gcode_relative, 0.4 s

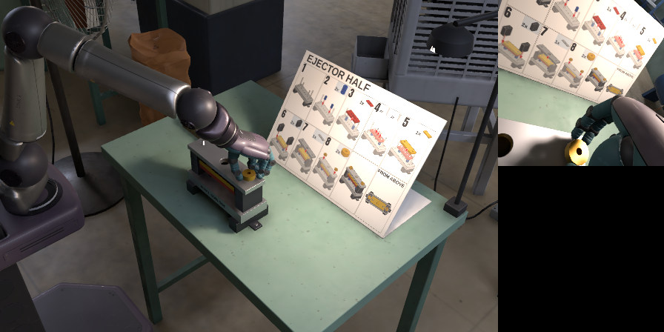R 424 -390 149, 0 1 -100, 93 -36 0, 29, tips 14 24 124, 24 67 125, 5 68 125, -10 43 56, -22 42 50. Base. Camera -164 -1069 918, 50 58 -64, 76 -65 0

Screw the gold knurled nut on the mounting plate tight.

G91 G1 X10.6 Y-4.7 Z-2.3 A0.0 B0.0 C0.0 S91.7
M100 (thumb) 0.9 -26.9 0.1
M100 (index) 0.0 27.4 0.0
M100 (middle) 0.5 26.7 0.2
M100 (ring) 0.1 -1.8 3.8
M100 (little) 0.1 -1.6 6.5
